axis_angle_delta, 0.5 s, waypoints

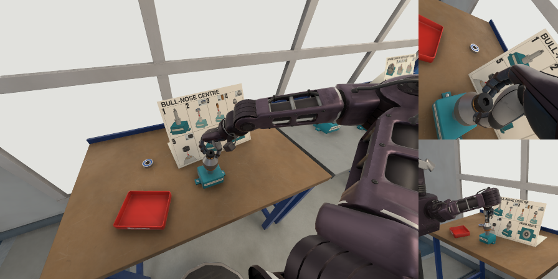R 437 -156 161, -1 -1 -100, 79 61 -1, 34, tips 13 16 105, 20 62 105, 5 62 105, -8 34 55, -18 33 49. Base. Camera 128 -32 527, 69 -26 -67, -36 -93 0

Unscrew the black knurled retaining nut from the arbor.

position: 0.2 0.0 0.0; rotation: 0.00 0.00 -1.00 58.6; gripper: 3.5; thumb: 0.0 0.0 0.0; index: 0.1 -0.1 0.0; middle: -0.1 0.0 0.0; ring: 0.0 0.0 0.0; little: 0.0 0.0 0.0
base: 0.0 0.0 0.0
